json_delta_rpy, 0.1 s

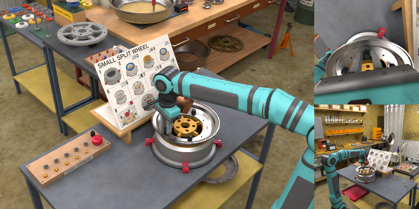R 498 219 104, -1 0 -100, 99 10 -1, 27. Base. Camera -378 736 986, 70 -38 -60, -46 -89 2

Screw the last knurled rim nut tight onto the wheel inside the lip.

{"arm": {"position": {"x": -0.1, "y": 1.6, "z": 5.8}}}
